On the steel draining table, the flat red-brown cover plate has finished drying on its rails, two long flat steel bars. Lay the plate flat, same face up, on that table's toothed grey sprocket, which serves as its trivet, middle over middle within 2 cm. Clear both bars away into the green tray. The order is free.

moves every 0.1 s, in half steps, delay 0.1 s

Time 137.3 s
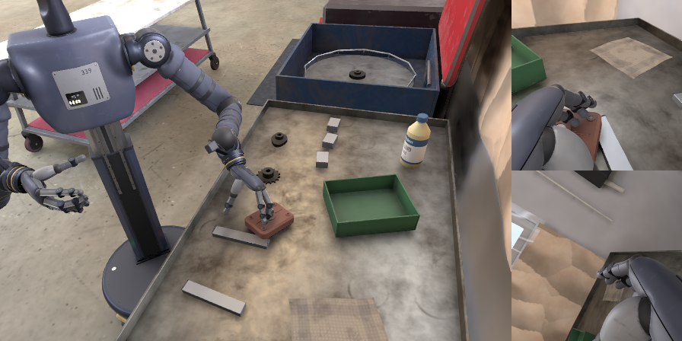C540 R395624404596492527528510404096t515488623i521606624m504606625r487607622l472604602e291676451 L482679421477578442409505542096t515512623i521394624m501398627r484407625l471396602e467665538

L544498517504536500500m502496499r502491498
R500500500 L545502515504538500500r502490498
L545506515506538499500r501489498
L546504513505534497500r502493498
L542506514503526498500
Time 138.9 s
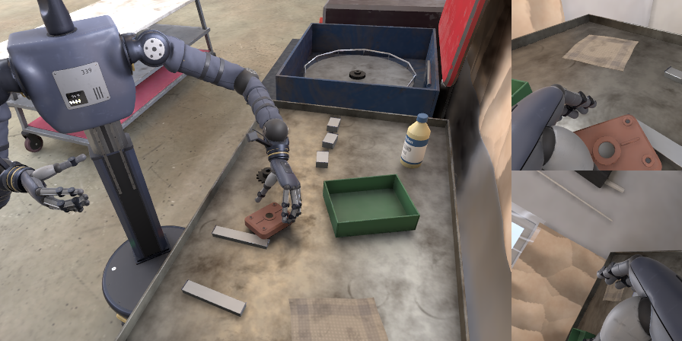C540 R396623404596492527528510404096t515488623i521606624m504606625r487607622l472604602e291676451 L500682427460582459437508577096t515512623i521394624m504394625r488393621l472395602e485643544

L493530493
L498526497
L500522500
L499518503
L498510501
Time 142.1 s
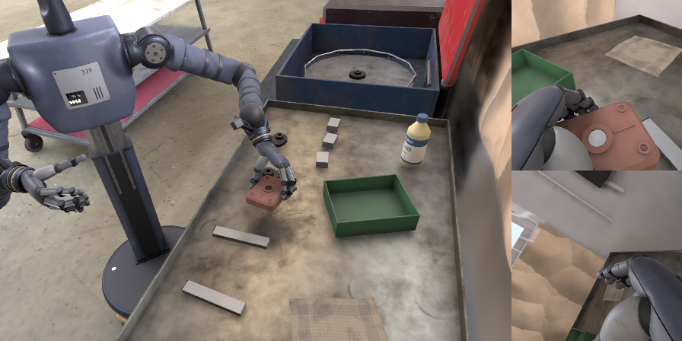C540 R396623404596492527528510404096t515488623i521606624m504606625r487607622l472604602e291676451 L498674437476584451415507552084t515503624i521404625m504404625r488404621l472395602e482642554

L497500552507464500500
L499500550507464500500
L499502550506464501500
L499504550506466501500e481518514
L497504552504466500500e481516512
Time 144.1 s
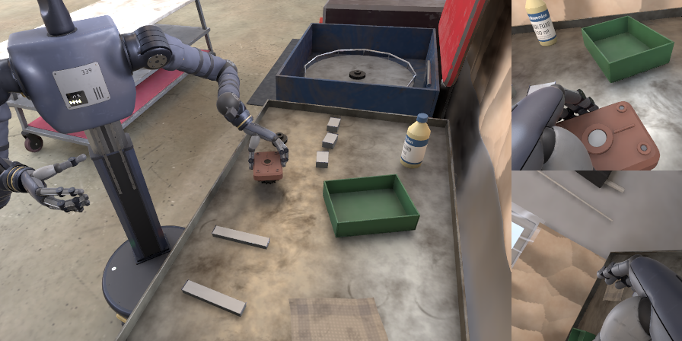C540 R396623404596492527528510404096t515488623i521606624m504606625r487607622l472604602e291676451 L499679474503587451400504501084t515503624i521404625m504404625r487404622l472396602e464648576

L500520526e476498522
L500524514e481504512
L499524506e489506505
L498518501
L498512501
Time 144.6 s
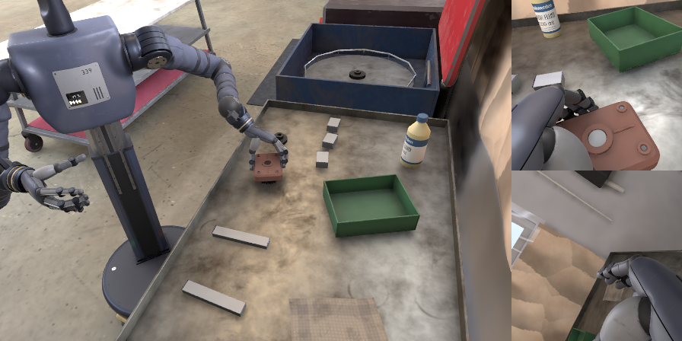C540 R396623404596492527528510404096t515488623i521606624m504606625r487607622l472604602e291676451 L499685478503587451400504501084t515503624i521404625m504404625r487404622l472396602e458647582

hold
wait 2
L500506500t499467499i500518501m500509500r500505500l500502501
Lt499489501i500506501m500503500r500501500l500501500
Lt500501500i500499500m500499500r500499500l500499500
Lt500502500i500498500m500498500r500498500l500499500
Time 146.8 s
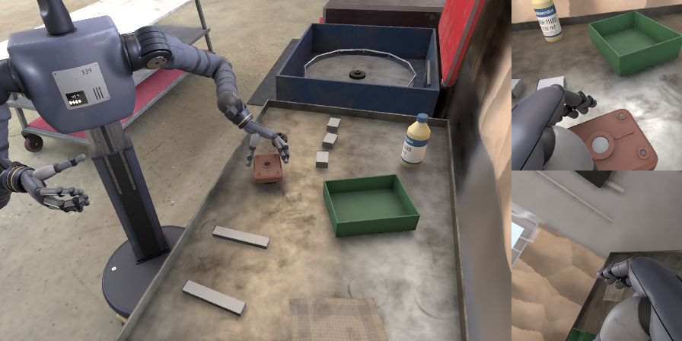C540 R396623404596492527528510404096t515488623i521606624m504606625r487607622l472604602e291676451 L499679478503587451400504501096t515513623i521394624m504394625r487393622l472397603e460646582

L495432484e538480481
L491446470l500501501
L487462461
L485476457l500500501
L485488462
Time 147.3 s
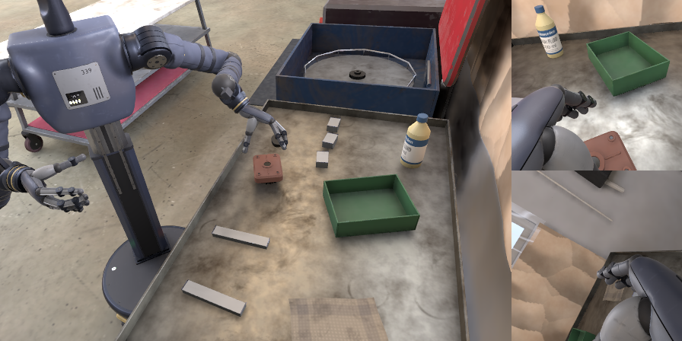C540 R395623404596492527528510404096t515488623i521606624m504606625r487607622l472604602e291676451 L497664474503587451400504501096t515512623i521394624m504394625r487393622l472396602e470640576

L492494476l500499499
hold
hold
hold
hold
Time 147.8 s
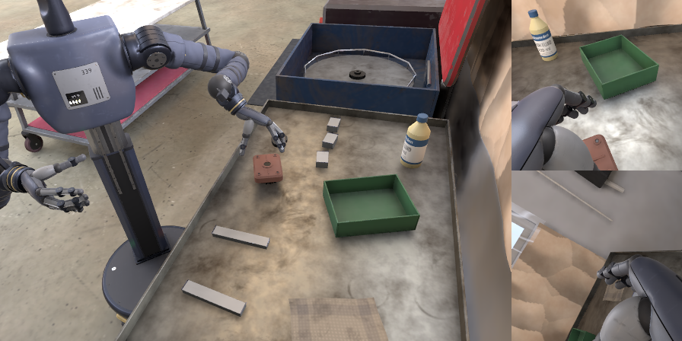C540 R396623404596492527528510404096t515488623i521606624m504606625r487607622l472604602e291676451 L495661468504587451400505501096t515512623i521394624m504394625r487393622l473399604e476638570

Li499500500m500507500r500502500
Li497500500m500526495r500520501l499503502
Li495500500m501556473r501552487l503535504
Li495500500m502552455r502562457l506559484
Li498500500m500531460r502542447l506554458
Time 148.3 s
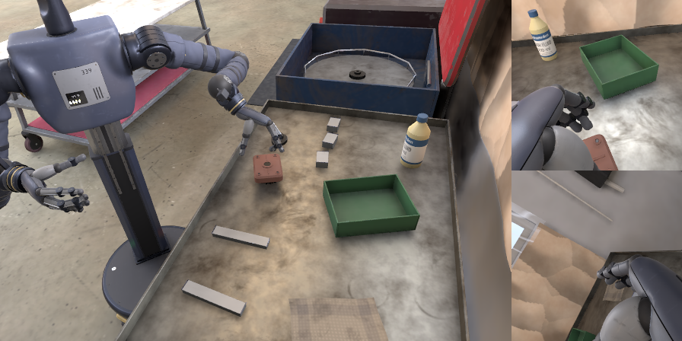C540 R396623404596492527528510404096t515488623i521606624m504606625r487607622l472604602e291676451 L495661468503587451400504501081t515512623i518395624m506438611r488432617l474420610e476638570

Li498499499m500509479r501515463l502526456
Li499500500m501502490l501505473
Li499500500r501500498l501499490
Lr501500498
L498500497t499496501i499509502r500500496l500499497
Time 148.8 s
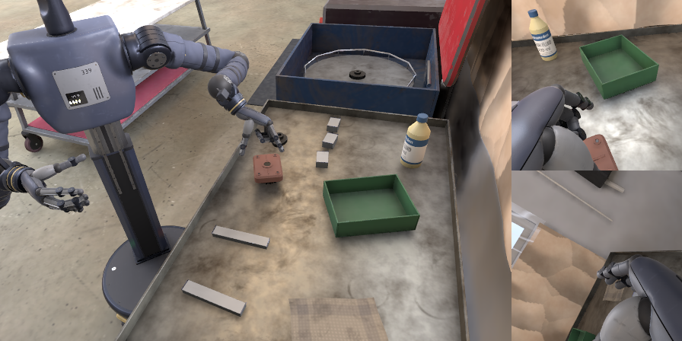C540 R396623404596492527528510404096t515488623i521606624m504606625r487607622l472604602e291676451 L495661468503587451400504501072t515513623i515394624m506456575r490460570l479462562e476638570

L491500482502502499500t500488502i500511502r500500496
L484500463502506496500t500489501i500512501l500500499e537474460
L478502446506514491500t500487500i500511500e546470445
L476502439510522486500t500490500i500510500
L477500441510528482500t500488500i500511500
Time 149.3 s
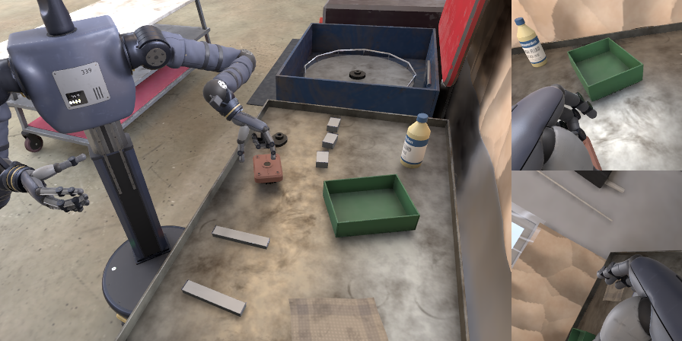C540 R396623404596492527528510404096t515488623i521606624m504606625r487607622l472604602e291676451 L491662459504589454401509508049t515498624i515411626m506456575r490460566l479461559e483634563

L476500447510530482500t500496500i500501500
L477500448512530481500t500489499i500509499m500500498r500500499l500500499
L477500448512530481500t500499500i500503500m500500499r500499500l501500500
L476500447513530483500t500496500i500505500
L476500447512532481500t500494500i500507500
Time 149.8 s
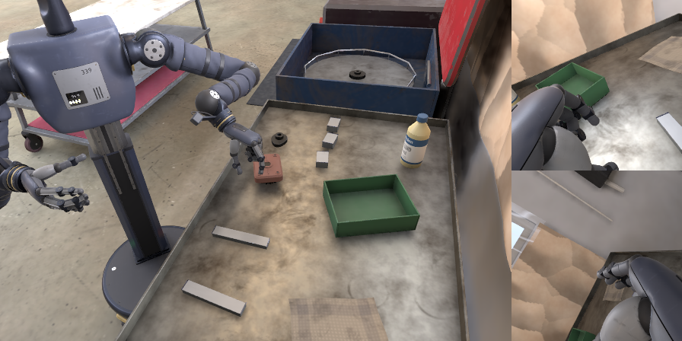C540 R396623404596492527528510404096t515488623i521606624m504606625r487607622l472604602e291676451 L486662445509592463409523536033t515487624i515421625m506456573r490460566l479461559e486639549

L477500448510532482500t501479497i502521496m500500498r500500497l500499498
L478500450510530482500t500497500i500503500m500500501r500501500l499500500
L478500450510530482500t499505500i499493500l500500501
L477502448512530481500t499510501
L477502448512530481500
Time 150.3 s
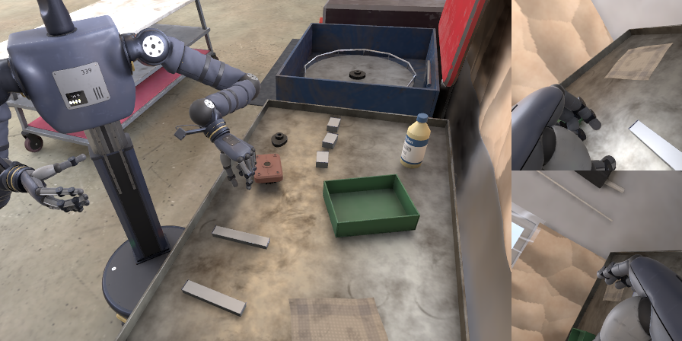C540 R395623404596492527528510404096t515488623i521606624m504606625r487607622l472604602e291676451 L481662433514594469426531560021t515479624i515428625m506456574r490460566l478461559e485644536

L477500448510530482500
L477500448510530482500
L475500449512530481500
L476502451512530481500
L477504448511530484500e500492455
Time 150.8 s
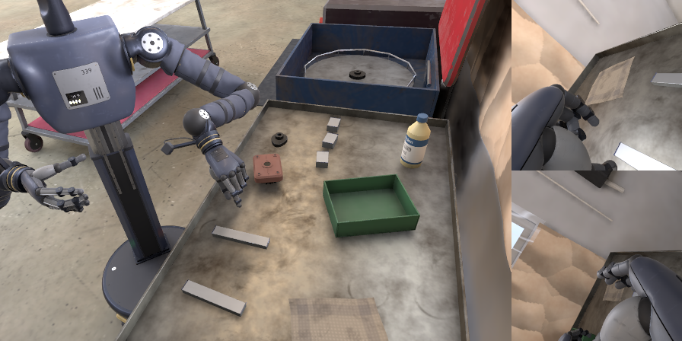C540 R396623404596492527528510404096t515488623i521606624m504606625r487607622l472604602e291676451 L474663418524594475454534582029t515484624i515422625m506456574r490460566l479461560e484646523

L477504448511530484500
L478502450512530481500
L476504451512530481500
L476506451512530481500
L476508451510530482500
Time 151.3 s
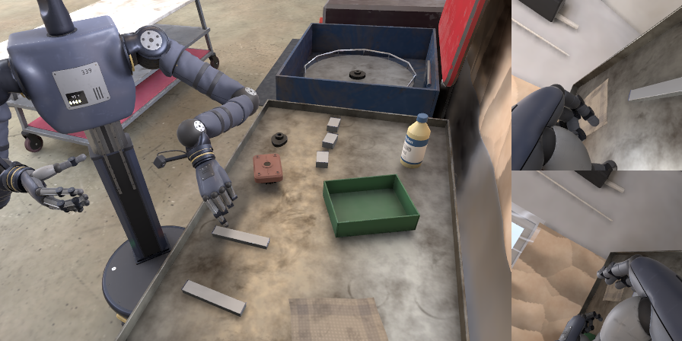C540 R396623404596492527528510404096t515488623i521606624m504606625r487607622l472604602e291676451 L469664404533592478484529595029t515484624i515422625m506456574r490460566l479461560e483644511

L478510450510530482500
L479512452512530481500
L477514453513530483500
L477516453511530484500
L477520453510530482500
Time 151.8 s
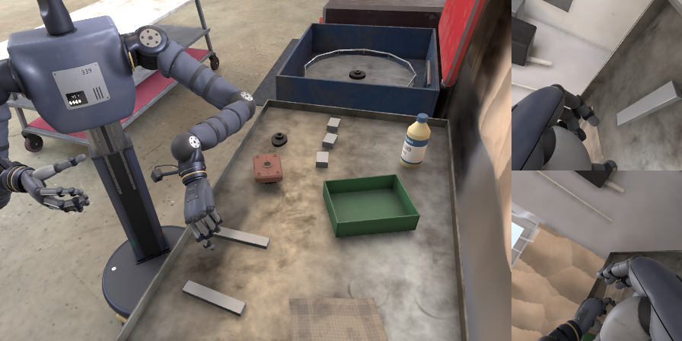C540 R396623404596492527528510404096t515488623i521606624m504606625r487607622l472604602e291676451 L463667391542588478515517597029t515484624i515422625m506456574r490460566l479461560e481642498

L478524454510530482500
L480526456510528482500
L482532460509524485500
L482536464507518489500
L485534469504510495500
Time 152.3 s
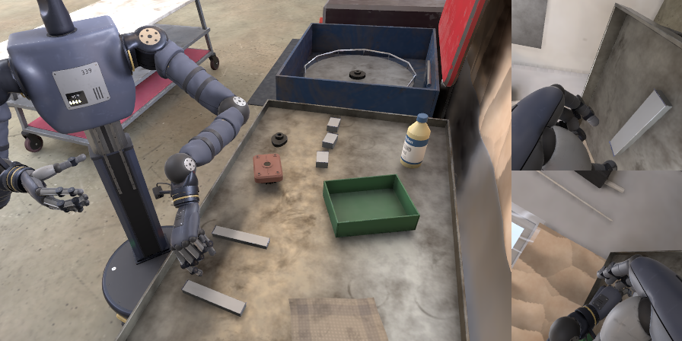C540 R395623404596492527528510404096t515488623i521606624m504606625r487607622l472604602e291676451 L458674379550583474541504591029t515484624i515422625m506456574r490460566l479461560e476639487

L487530472502506499500
L491524478
L492518484
L495512492
hold
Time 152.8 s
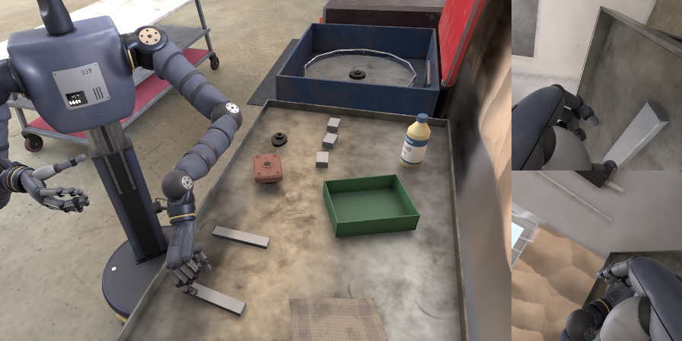C540 R395623404596492527528510404096t515488623i521606624m504606625r487607622l472604602e291676451 L456681373550583474544502590029t515484624i515422625m506456574r490460566l479461560e471641482

L500500500
hold
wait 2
L510510494
L519520488
L521528489
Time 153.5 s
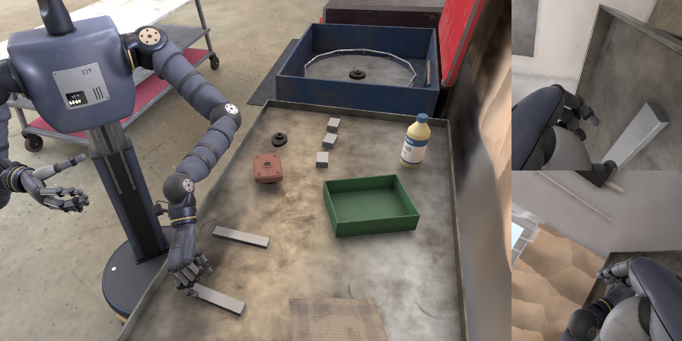C540 R395623404596492527528510404096t515488623i521606624m504606625r487607622l472604602e291676451 L457683372550583474544502590029t515484624i515422625m506456574r490460566l479461560e470641481

L520530490
L515532493e495502496
L508530495
L503526498499500498500
L500524500
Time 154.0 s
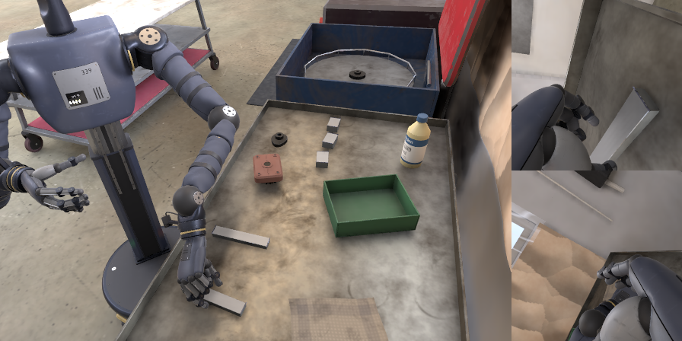C540 R396623404596492527528510404096t515488623i521606624m504606625r487607622l472604602e291676451 L461691370550583473544502590029t515484624i515422625m506456574r490460566l479461560e469642480

L500520500
L500516500
hold
hold
Lt502500500
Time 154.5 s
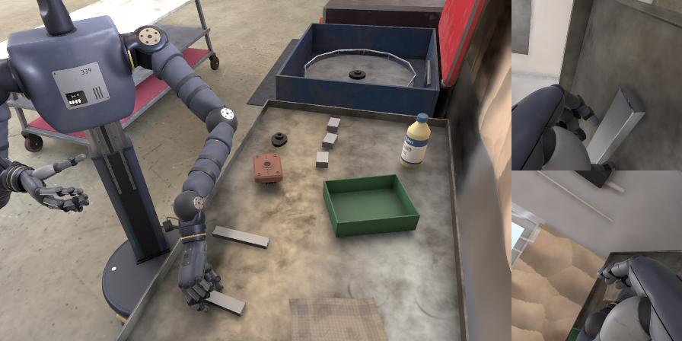C540 R395623404596492527528510404096t515488623i521606624m504606625r487607622l472604602e291676451 L460694370551582473544502590030t513484624i515422625m506456574r490460566l479461560e467644480

hold
Lt502496500i500503500
Lt502488500i500511500
L503506501
Lt502489500i500511500
Lt502493500i500504500
Lt503487497i502512497m500500499r500499499l500500499
